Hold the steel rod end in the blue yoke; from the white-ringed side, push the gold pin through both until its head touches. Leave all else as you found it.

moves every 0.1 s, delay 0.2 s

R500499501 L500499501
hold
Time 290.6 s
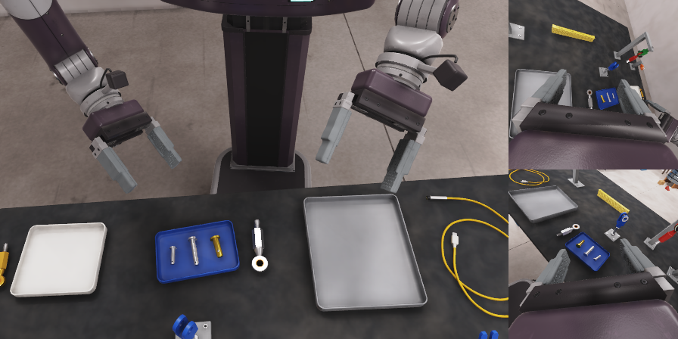C555 R458636342559546433447459426094e423541380 L534610324461557428410462519094e556515397

hold
R501499501
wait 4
R501497500502503501460 L499500502501501500460
R501495499503507501460 L497500503503501500460
R501493498505512502460 L495501504506502500482
R501491497507515502477 L492501505507503500500
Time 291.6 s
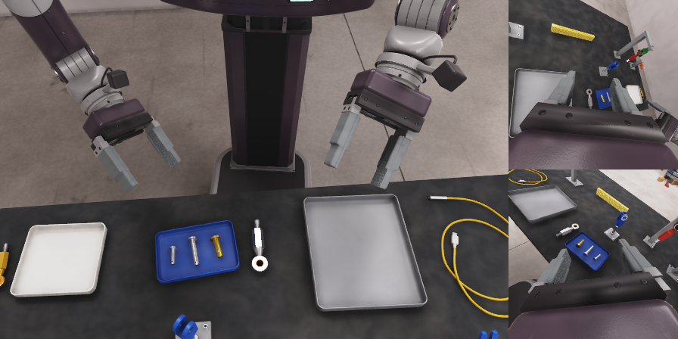C555 R458635342556547432445460427074e424540380 L534610325460558429410462519054e556515397

R501490497508516502500 L490502507509503499500
R500490497508515503500 L489502507510503498500
R500490497507515503500 L488501507509502497500
R500490497507516503500 L488502507509501496500
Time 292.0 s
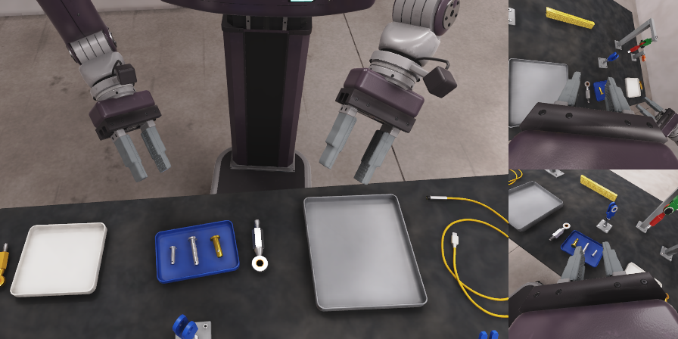C555 R459632340539556427431466436035e433532380 L530611327458566438410460518046e554512396

R500490498508516503500 L488502507509501495500
R500490498508516502500 L488502507508500494500
R501490498507516502500 L488501507506500493500
R500490498507516503500 L488501507505499492500
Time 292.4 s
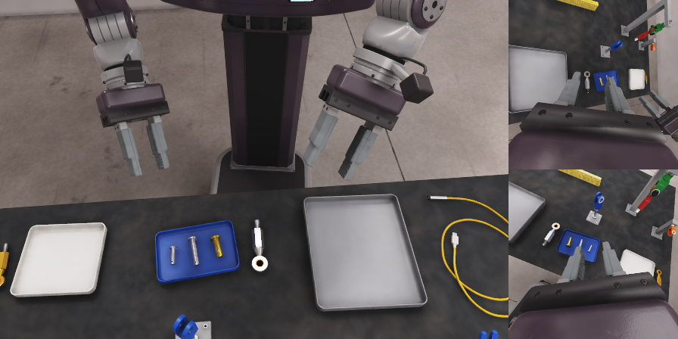C555 R458627339520566427418470451035e446522382 L524612329462577448408465514046e550509395

R500490499507516502500 L489502507505498492500
R500490499507516501500 L489501506504497492500
R501491499506517499500 L488501505502497491500
R501491499504517497500 L488501505500497491500
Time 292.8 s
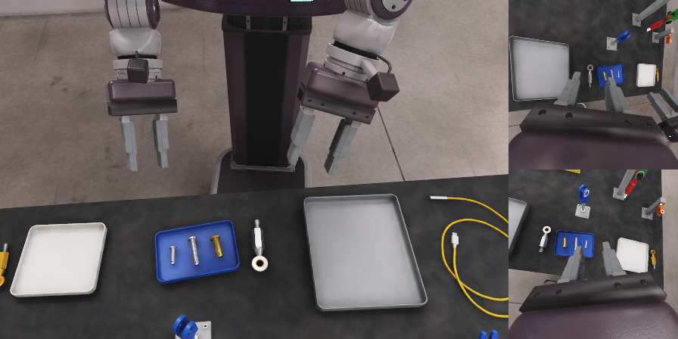C555 R458624338501573432409472469035e457514386 L520613332473585454404475510046e545506396

R501491499504517496500 L488500506499496491500
R501492500504516496500 L488500507498495492500
R502492501505512496500 L487500506496496492500
R503492500506507495500 L487500505494496493500
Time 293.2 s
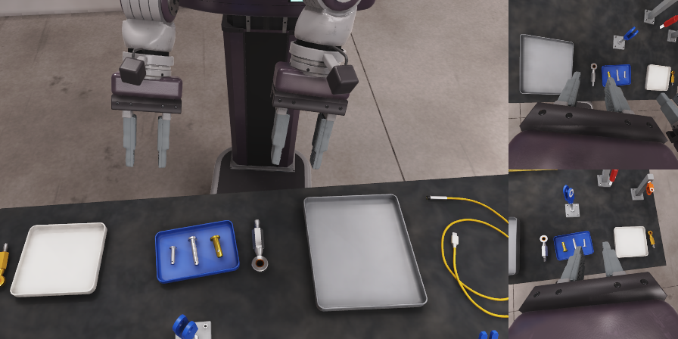C555 R459620337488578439403479491035e464509390 L514614333488587453401489504046e539509401

R505492499508499494500 L487499504493496494500
R506491499509492493500 L487499504492497495500
R505491499506489493500e492495506 L487498504491497497500e494513511
R504492500502489493500e493497503 L488498503490498499500e494510508
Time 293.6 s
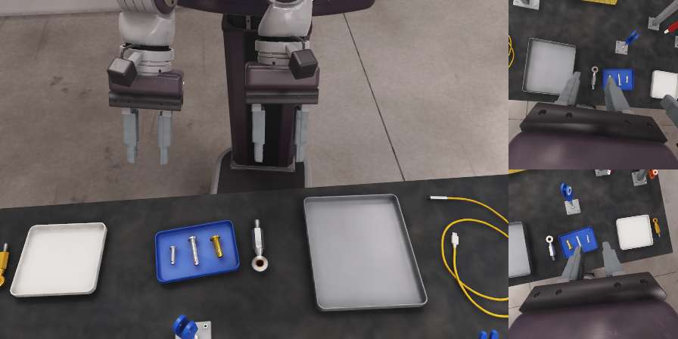C555 R461617337492585448401488495035e464505394 L509614335500583444400499498046e535516408

R504493500497490494500 L490499503492499500500
R505494499494490493500e500502509 L493499503494499500500
R505496499494490491500e500506512 L494499502494499501500
R503495500495491489500e498502502 L495499503495500501500
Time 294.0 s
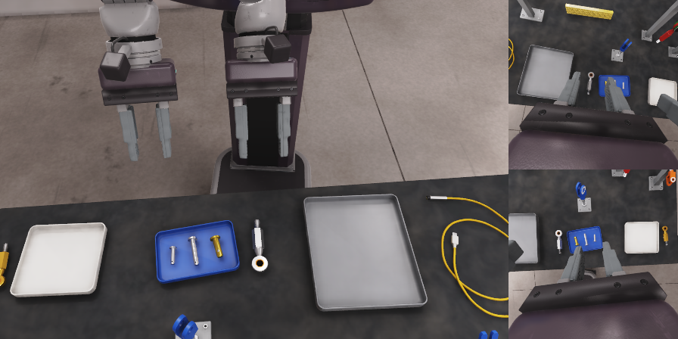C555 R463613336503585448402492481035e460501394 L503613336504575434400501495046e533520412

R502492498493490488500e496497488 L496497502496500501500
R500497498497493488500e496499487 L498501501
Re498504499
Re500503505
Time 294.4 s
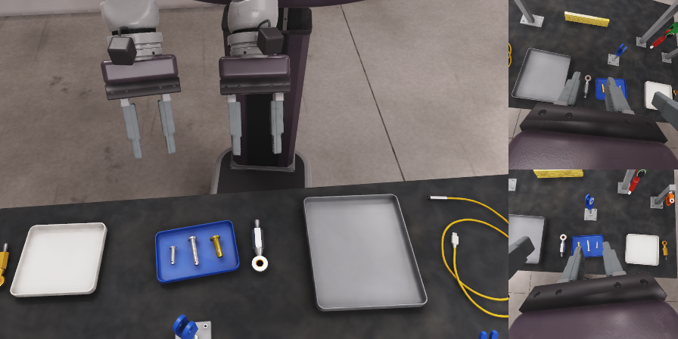C555 R464612336509579439404490473035e459500392 L502613336504571429400500494046e532523413

Re500502505
Re500502505
Re500503504
Re500503504
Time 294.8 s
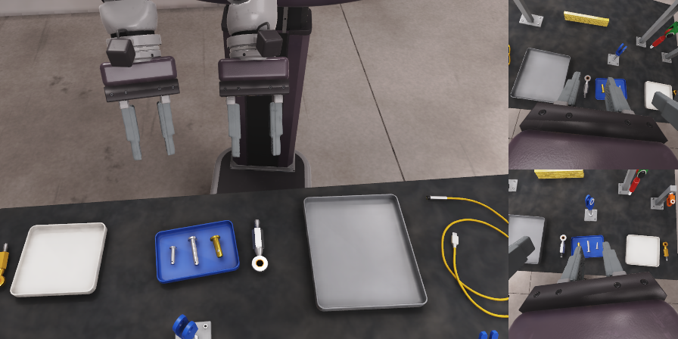C555 R464612335509579439404490473035e459500391 L501614336504571429400500495046e532523413

Re499501498
Re499501499
R501499502500500500500
R501502502e500504500 L501502502e500503500
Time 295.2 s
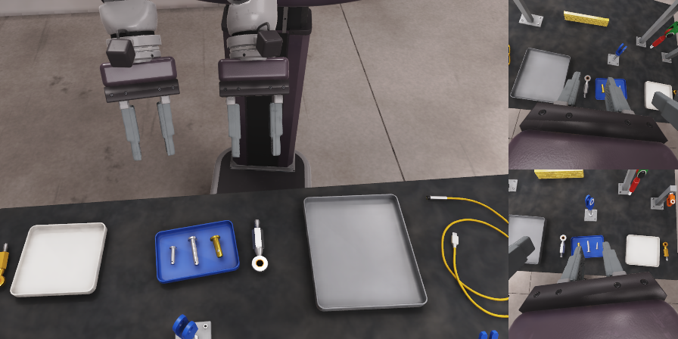C555 R464612335509579439404490473035e459500390 L501614336504571429400500495046e532523413

R500508501e500509500 L501508501e500509500
R500513500e500515500 L500514501e500515500
R500518500e500519500 L500518501e500519500
R501523501e500523498 L500523501e499523499
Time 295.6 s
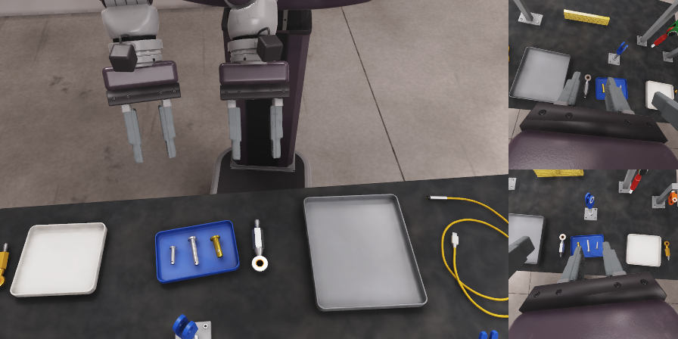C555 R464615335509579439404490473035e459502390 L501616336504571429400500495046e532525413

R501525502e500525496 L501525501e499524499
R500523501e500523497 L501523501e500523499
R500520501e500521499 L501520501e500521500
R501519501e500520500 L500519501e500520500
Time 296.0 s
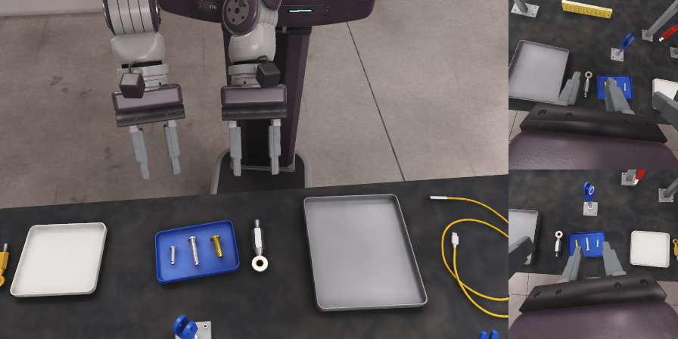C555 R464626335509579439404490473035e459512389 L501627336504571429400500495046e531534413

R501518502e500520501 L500518501e500520500
R500518501e500519501 L500518501e500519500
R500519501e500521500 L501519501e500520500
R500520501e500522500 L501521501e500521500
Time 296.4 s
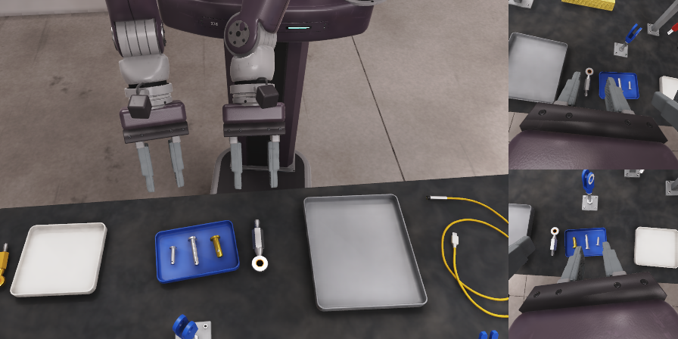C555 R464635335509579439404490473035e459521389 L501636336504571429400500495046e531544413

R501520501e500521500 L500520501e500521500
R501520501e500521500 L500519501e500521500
R500519501e500520500 L500519501e500520500
R500520501e500521500 L501520501e500521500
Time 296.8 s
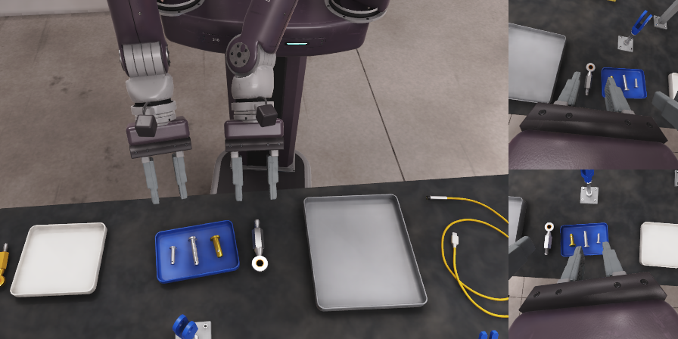C555 R464644335509579439404490473035e459531389 L501645336504571429400500495046e531553413

R501520501e500521500 L501520501e500521500
R501519501e500521500 L500520501e500521500
R500518501e500519501 L500518501e500520500
R500515501e500517504 L501515501e501517501
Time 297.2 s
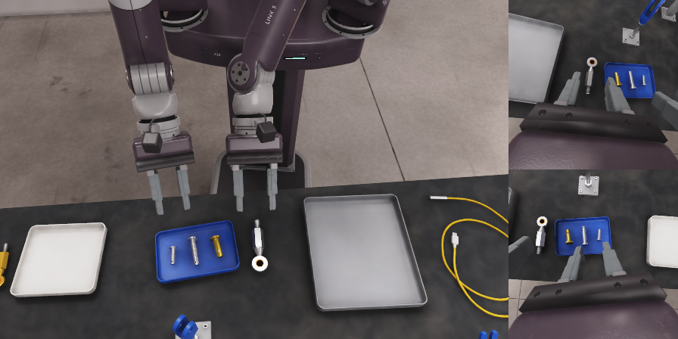C555 R464653335509579439404490473035e459540389 L501655336504571429400500495046e531562413

R500510501e500513505 L501510501e501512501
R501504501 Le500506500
L500500501
hold
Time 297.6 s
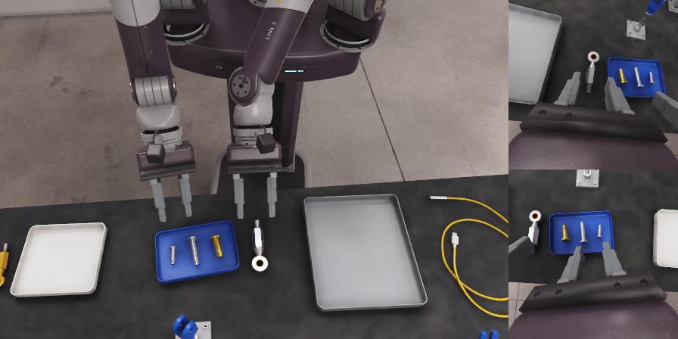C555 R464659335509579439404490473035e459547391 L502661336504571429400500495046e532569413

hold
R500499501
hold
L501504497
L502510492e494506490
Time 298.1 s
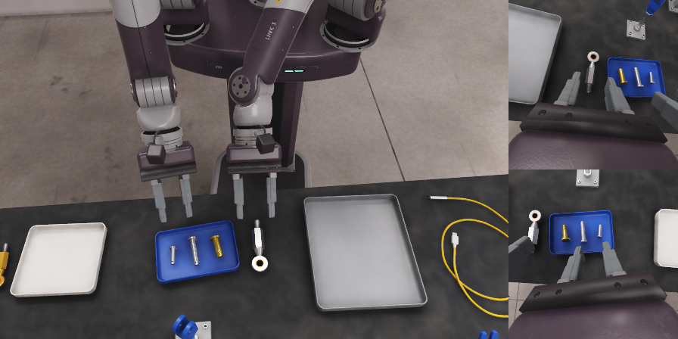C555 R464659335509579439404490473035e459547390 L501661336504571429400500495046e531570413

L503516487e491509484
L503520483e490512480
L503519486e492513483
L502513491e494511488
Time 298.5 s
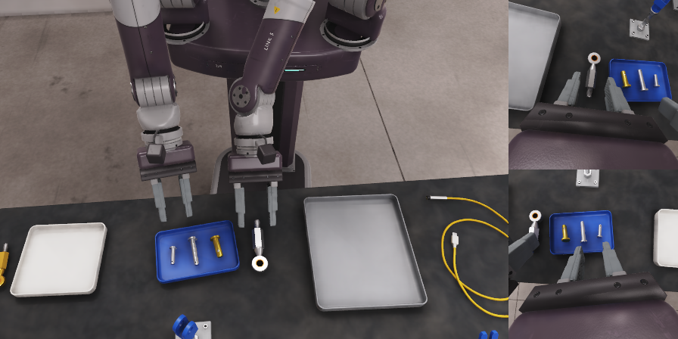C555 R464659335509579439404490473035e459547390 L502665333504571430400500494046e529572409

L501508496
L500503499
hold
hold
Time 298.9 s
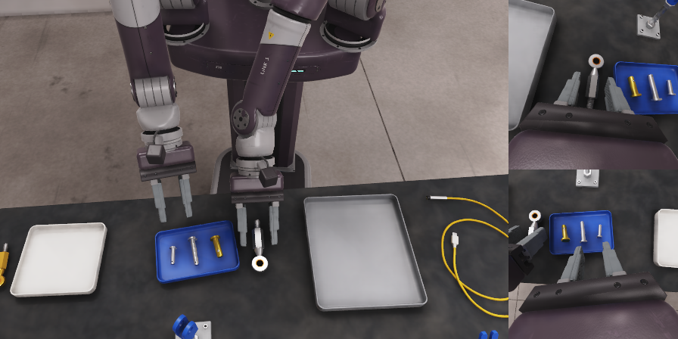C555 R464659335509579439404490473035e459547390 L503672328504571430400500494046e527576403

L500500501500500500460
L501500501500500500460
L501499500500500500460
L500499500500500500490
